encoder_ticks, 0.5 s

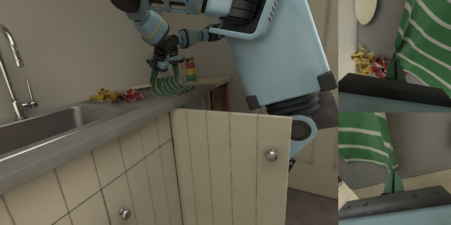R joints 112 32 -97 90 91 -88 -30, 529 -173 990, 0 -8 -100, 100 -4 1, 3. L joints 128 25 -120 114 59 -58 9, 528 76 998, 57 -11 -81, -82 1 -58, 2. Torso joints 467. Base. Camera -90 838 1064, 56 -79 -26, -83 -55 -12
3326,2407,943,3069,3080,1042,1708,3,3507,2334,683,3341,2716,1389,2155,2,467,0,0,2048

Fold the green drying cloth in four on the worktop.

3312,2386,941,2987,3067,1046,1649,0,3477,2299,688,3258,2725,1412,2119,0,467,0,0,2048
